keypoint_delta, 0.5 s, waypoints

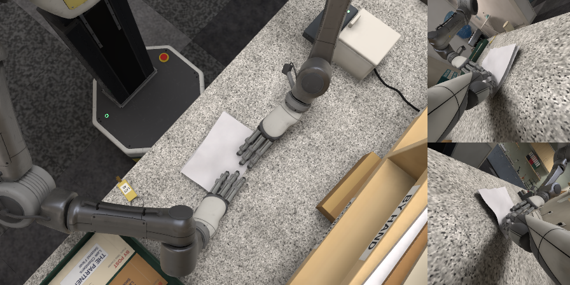R 5 968 32, 25 96 -7, 41 -4 91, 38, tips 31 106 100, 29 154 105, 5 166 110, -19 156 105. L 160 967 237, 12 96 -23, 81 4 59, 40, tips 30 -105 101, 29 -155 105, 5 -166 110, -19 -156 105. Camera 953, -1 97 23, 100 1 0

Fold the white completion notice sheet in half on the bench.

R501498501497500494501500502t499497504i500500501m500500500 L499498500505500502498500497t500501502i500501501m500501500r500500500
